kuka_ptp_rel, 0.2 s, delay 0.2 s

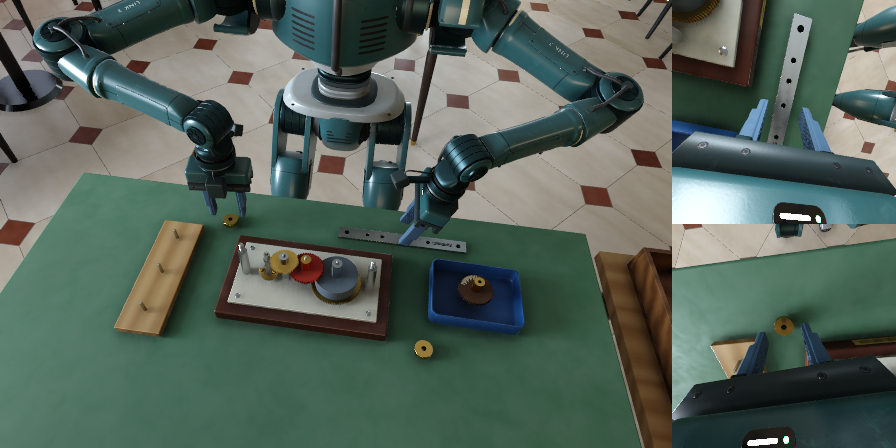R joints 78 51 -93 122 -103 84 -114, 366 -181 898, 0 0 -100, -11 99 0, 46. L joints 58 61 -74 123 -99 72 -32, 358 174 892, 0 -32 -95, -100 0 0, 44. Torso joints 414. Base. Camera 924 87 1586, -62 -6 -78, -13 99 3

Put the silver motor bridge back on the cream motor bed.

R: PTP_REL {A1 -0.78, A2 -0.32, A3 -0.44, A4 -0.75, A5 -0.88, A6 -0.74, A7 -0.19}
L: PTP_REL {A1 -0.62, A2 -0.27, A3 -0.32, A4 -0.55, A5 -0.64, A6 -0.60, A7 -0.27}
